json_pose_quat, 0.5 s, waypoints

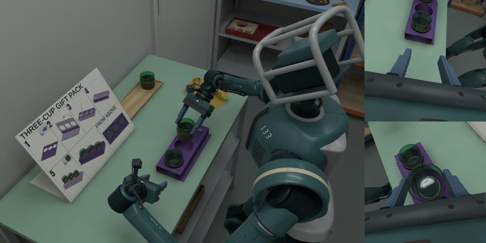R 392 -177 968, 39 62 -68, 85 -53 1, 70. L 435 102 975, -21 -78 -59, -97 25 1, 55. Base. Camera 206 772 1914, 15 -71 -69, -98 -21 0
{"right": {"position": [0.392, -0.177, 0.968], "rotation": [0.191, -0.801, -0.447, -0.350], "gripper": 0.070}, "left": {"position": [0.435, 0.102, 0.975], "rotation": [0.362, 0.548, -0.702, 0.274], "gripper": 0.055}, "base": [0.000, 0.000, 0.000]}

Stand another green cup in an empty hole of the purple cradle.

{"right": {"position": [0.392, -0.154, 0.944], "rotation": [0.198, -0.792, -0.463, -0.345], "gripper": 0.061}}
